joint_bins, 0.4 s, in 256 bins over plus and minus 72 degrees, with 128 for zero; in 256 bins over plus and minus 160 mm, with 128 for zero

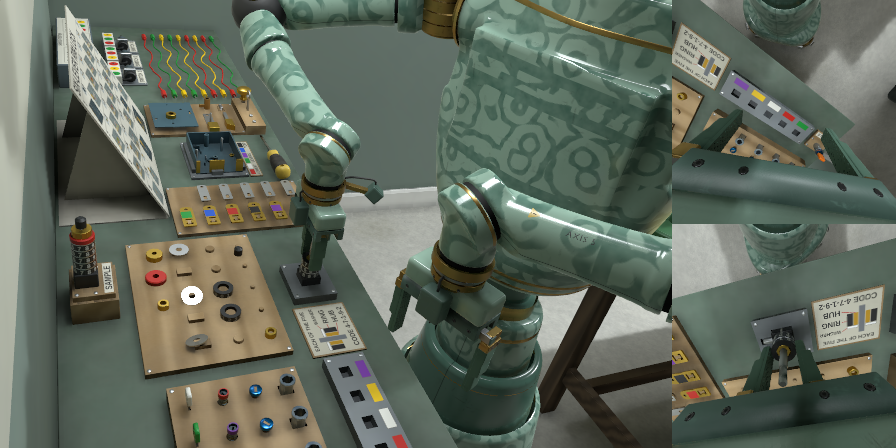R joints 81 51 -114 126 84 -81 130, 320 -212 56, 0 -1 -100, 41 91 -1, 32. L joints 85 29 -96 109 109 -99 111, 407 91 145, 0 0 -100, 1 100 0, 110. Torso joints 379. Base. Camera 935 341 688, -64 -53 -56, -71 69 15

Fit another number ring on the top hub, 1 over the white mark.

128 128 128 128 128 128 128 143 128 128 128 128 128 128 128 255 128 128 128 128
